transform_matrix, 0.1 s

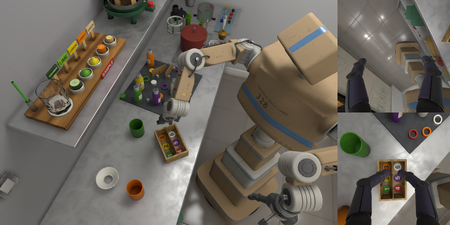R 431 -333 186, -14 -34 -93, -96 28 4, 18, tips 0 -17 146, 0 17 146. L 455 281 441, 0 0 -100, 0 -100 0, 126, tips 0 75 146, 0 -74 147. Base. Camera 795 236 1260, -31 -47 -83, -82 57 -1
right matrix: -0.243 -0.960 -0.139 0.431 -0.899 0.277 -0.339 -0.333 0.364 0.043 -0.931 0.186; gripper: 0.018; thumb: 0.000 -0.017 0.146; index: 0.000 0.017 0.146
left matrix: 1.000 -0.001 -0.003 0.455 -0.001 -1.000 0.001 0.281 -0.003 -0.001 -1.000 0.441; gripper: 0.126; thumb: 0.000 0.075 0.146; index: 0.000 -0.074 0.147
base: 0.000 0.000 0.000

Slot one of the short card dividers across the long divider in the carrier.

right matrix: -0.289 -0.944 -0.157 0.420 -0.885 0.326 -0.331 -0.375 0.364 0.044 -0.930 0.209; thumb: 0.000 -0.018 0.146
left matrix: 1.000 0.000 -0.001 0.455 0.000 -1.000 0.001 0.280 -0.001 -0.001 -1.000 0.441
